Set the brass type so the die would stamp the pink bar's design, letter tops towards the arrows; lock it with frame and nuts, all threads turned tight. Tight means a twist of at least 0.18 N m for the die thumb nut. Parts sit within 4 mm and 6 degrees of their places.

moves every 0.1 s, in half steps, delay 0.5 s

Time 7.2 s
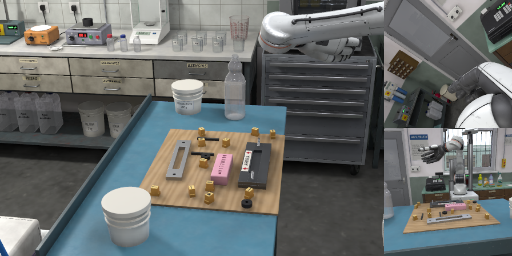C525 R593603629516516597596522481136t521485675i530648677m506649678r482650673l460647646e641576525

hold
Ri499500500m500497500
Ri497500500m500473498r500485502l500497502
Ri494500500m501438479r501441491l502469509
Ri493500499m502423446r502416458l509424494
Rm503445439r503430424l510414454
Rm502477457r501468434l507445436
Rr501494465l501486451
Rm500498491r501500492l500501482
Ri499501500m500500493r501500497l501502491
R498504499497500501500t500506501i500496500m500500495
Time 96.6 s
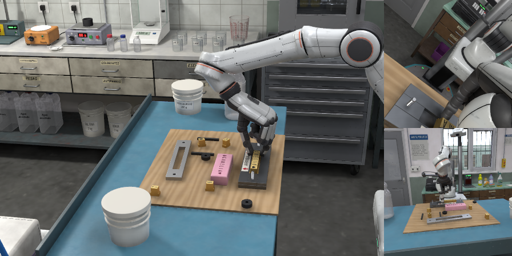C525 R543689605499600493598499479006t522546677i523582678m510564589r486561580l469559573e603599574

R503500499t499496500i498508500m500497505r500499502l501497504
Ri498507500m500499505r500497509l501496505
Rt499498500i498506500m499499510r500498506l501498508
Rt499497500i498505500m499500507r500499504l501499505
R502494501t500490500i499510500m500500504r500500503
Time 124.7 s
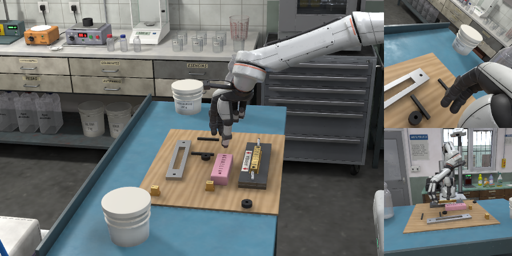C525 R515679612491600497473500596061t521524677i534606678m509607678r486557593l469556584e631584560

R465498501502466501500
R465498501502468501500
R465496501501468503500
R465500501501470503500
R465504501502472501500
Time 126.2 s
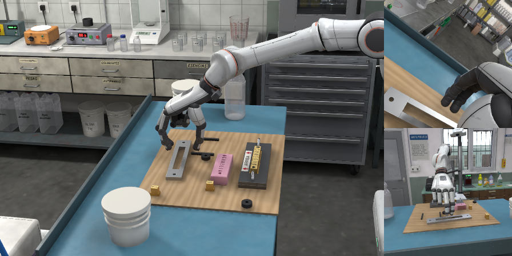C525 R486687612499600500402498518063t521524677i534608678m509608678r486557594l470556585e613593572

R495506496
R495512496
R501512498t500503500i500497500m500497500
R503510499t500506500i500495500m500495500
R503506499i500495500m500495500
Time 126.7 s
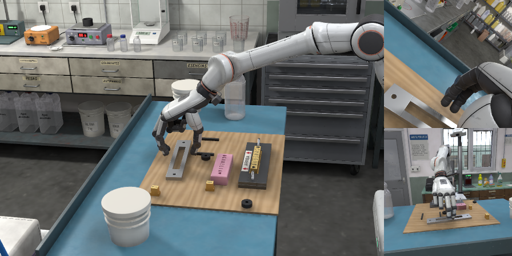C525 R484690612498600500401498513063t521524677i534608678m509608678r486557594l470556585e610595573

R502504501t500505500i500495500m500495500
Rt500505500i500495500m500495500
Ri500495500m500495500
Rt500505500i500495500m500495500
Rt500505500i500495500m500495500
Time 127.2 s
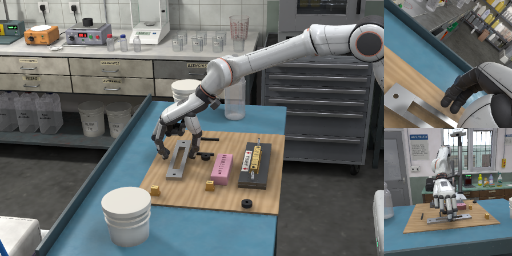C525 R483693611498600500401498513055t522528677i534605678m509605678r486557594l470556585e609596574

Rt500505500i500495500m500495500
Rt500502499i500499500m500499500
Rt500508498i500498499m500498499r500500498l500500498
Rt500510498i500496499m500496499r500500497
Rl500500497
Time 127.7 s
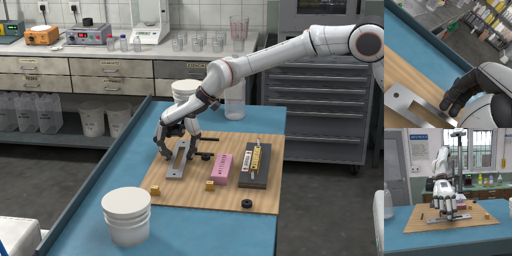C525 R483694611498600500401498513043t522534677i534598678m509598678r486557594l470556585e609596574

Rt500508499r500501498
Rr500501498
hold
hold
R503498499
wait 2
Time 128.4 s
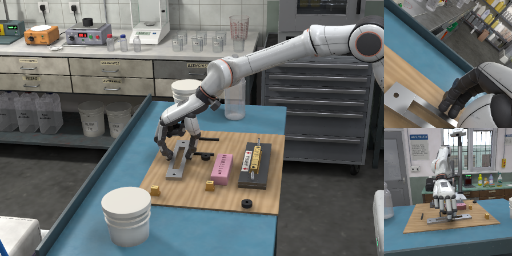C525 R483694611498600500401498513038t522536677i534595678m509596678r486558590l470556582e609596574

Rt501508498m499495498
R502498501
hold
Rt500506499i499497500l501500499
Rt500506499r500500499
Rt500507499i499497499m500496499
R503498499t500508499i500497499m500495499r500500499l500501499
Rt501508498i500497499r500500499
Rt501507498i500497499r500501498l500501499
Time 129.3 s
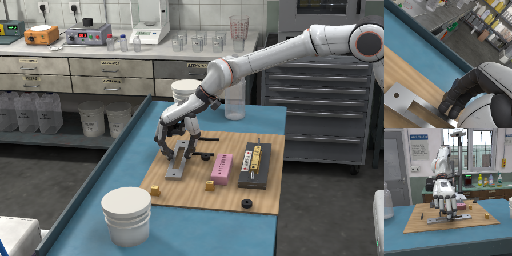C525 R483693611498600500401498513031t522540676i533592678m508594678r486558590l470556581e609596574

Rt501507498m500494498
Rt501508498l501500499
Rt501509497i499496499m500493497
Rt501510497r500500499
Rt501511497l500500499
Rt501513497i500495499m500492497r499500498
R500502500
R500506500t502514496i499494499m500491497l500500499
Rt502515495i499494498r500501499
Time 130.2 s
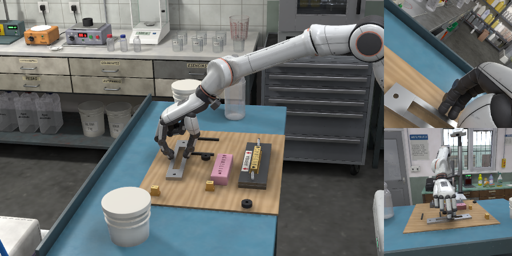C525 R483693611498600500401498513026t522544675i533590677m509593678r486558587l470557579e609596574

Rt502516495m499490496
R503502499
R504496500t503518495i499493498m499489496r500501499l501501499
R504484500t503519495
R502470501t503520494i499492498m499488496r500500499l501501499
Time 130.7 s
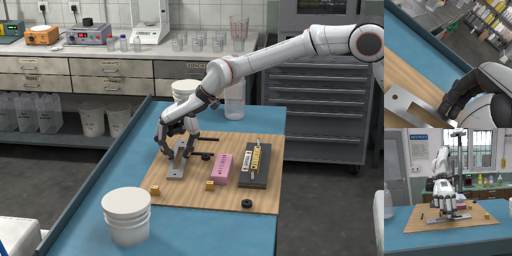C525 R483693611498600500401498513026t521544675i533589677m509593678r486558586l469557578e609596574

R500458500
R502456501t503522493i499491497m499487495r500500499l500500499
R503458499
R502460501t504524492i499490497m499486494r500501498l500500499
R510466497
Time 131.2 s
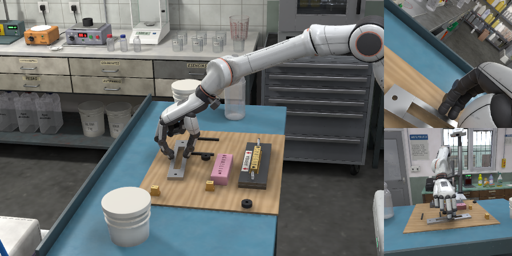C525 R483692611498600500401498513025t521544676i533589677m509593678r486560584l469558577e610595573

R519472497t504526491l501500499
R533482492500502500500t504527491i499489497m499485494
R546490488
R557496486500504500500t504529490i498488496r499501499l500501499
R564496485500504500500t504529489m499484493
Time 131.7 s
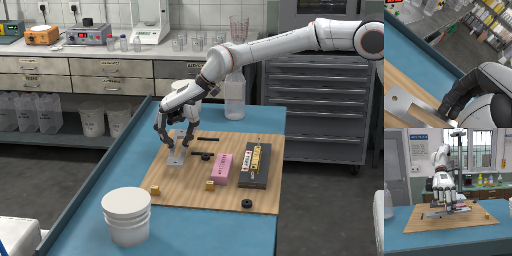C525 R483682611498600500401498513025t520544676i533589677m509593678r486559583l469558576e611594572

R568496482498504499500t505530489m499483493r499501498
R567496484499504497500t505531488i499487495l500500499
R569498485501506498500
R569498485501506498500t505533487i498486495m499482492
R567498484499504497500
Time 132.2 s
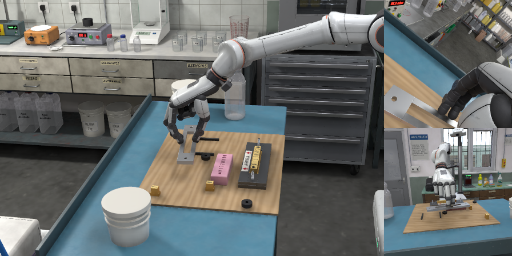C525 R492679609497600500401497515025t520545676i533588677m509593678r486560582l469558574e621589569

R567498484499504497500
R567496484499506497500
R567496484
R567498484501504498500
R567500484501506498500
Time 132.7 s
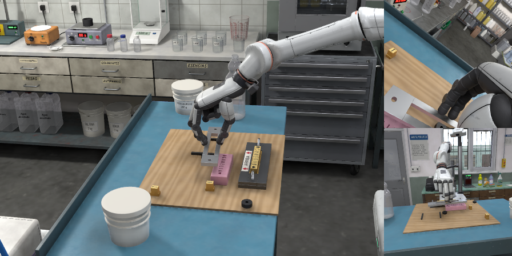C525 R512678604497600500402497520025t519545676i533588677m509593678r485561580l468559573e640583561

R560500485499504497500
R550500488499504497500
R535500493
R521498496
R509498499
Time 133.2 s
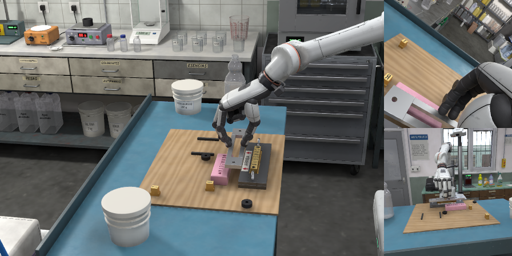C525 R530678599497600501403497525025t519545676i533588677m508593678r485561580l468559573e657582553

hold
hold
R502498501
hold
R501502498499500497500
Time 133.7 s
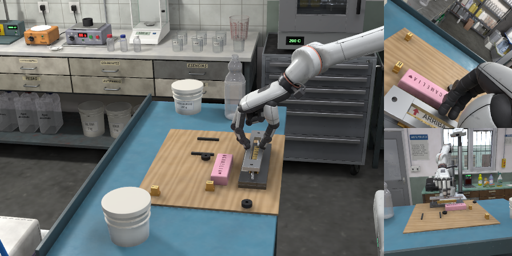C525 R540679597497600500404497528025t519545676i533588677m508593678r485561580l468559573e664583550

R499506497499498497500
R498510499
R500510500
R502510501
R502506501
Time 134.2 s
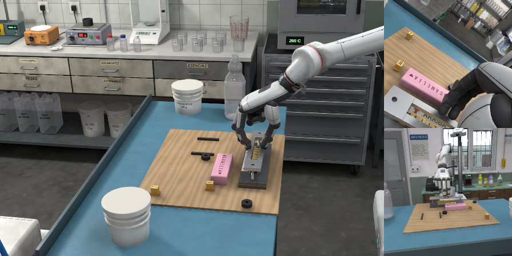C525 R541679597498600500404498528025t519545676i533588677m508593678r485561580l468559573e664583549

hold
hold
hold
R500498500
R501500498502498501500
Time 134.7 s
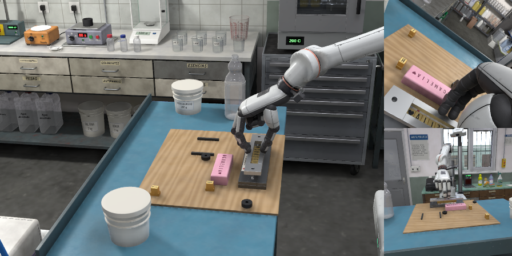C525 R540682596499600500404499527025t519545676i533588677m508593678r485561580l468559573e663582550

R501504498
R500508500
R500508500
R502508501
R502508501
R502510501
R502510501
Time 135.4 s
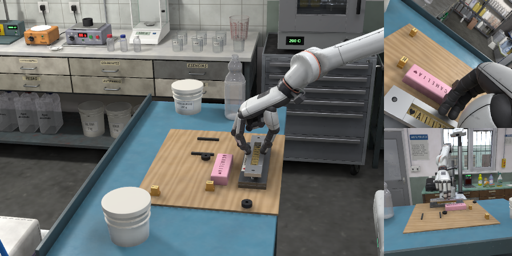C525 R540683596499600500403498526025t519545676i533588677m508593678r485561580l468559573e663582550

R502506501
hold
hold
R500500500r500500499l500500499
Rt504523492i499491497m500487494r500499502l501499502
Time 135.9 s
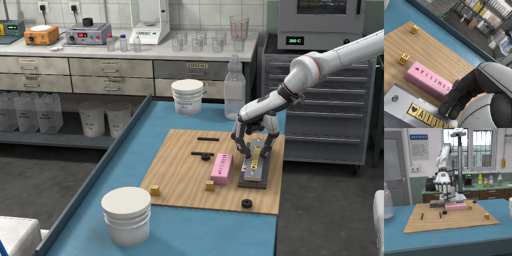C525 R540686596499600500403499526025t519545676i533588677m508593678r485561580l468559573e661582551

Rt503506499i500499500m500495498r501495505l502496505
Rt502496501i501505501m501500500r501496510l502497510
Rt502494501r500498511
Rt502493501i501505501r499502506l500500506
R503500499t501492501i500503500m500502500r500500503
R503496499t501490501i500505500m500505500r500500502
R500490500t501491501l501500501
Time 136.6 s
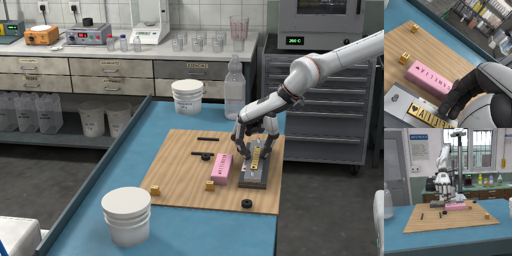C525 R540687596499600500403499526025t520544676i533589677m509593678r486556586l470555578e661582551

R500480500t500497500
R502478501t499502500
R502482501
R500486500
hold
